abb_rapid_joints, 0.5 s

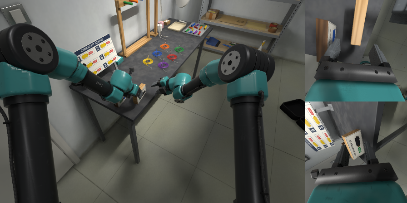R joints -4 55 100 -82 -27 -64, 756 -23 78, 40 72 -57, -27 -50 -82, 43. L joints -4 43 114 -118 9 -88, 688 106 101, 46 -20 -87, -39 -92 0, 78. Camera 50 0 721, 68 0 -73, 0 -100 0
T_ROB_R: MoveAbsJ [-3.7,55.3,100.2,-81.9,-27.2,-64.3], vmax, fine, tool0;
T_ROB_R: g_MoveTo 43.3;
T_ROB_L: MoveAbsJ [-4.1,43.1,114.5,-118.0,9.4,-87.6], vmax, fine, tool0;
T_ROB_L: g_MoveTo 78.5;

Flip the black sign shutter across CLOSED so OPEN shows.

T_ROB_R: MoveAbsJ [-3.0,49.6,105.1,-76.2,-25.4,-67.1], vmax, fine, tool0;
T_ROB_R: g_MoveTo 93.8;
T_ROB_L: MoveAbsJ [-10.5,34.0,118.3,-80.9,11.4,-119.4], vmax, fine, tool0;
T_ROB_L: g_MoveTo 94.0;
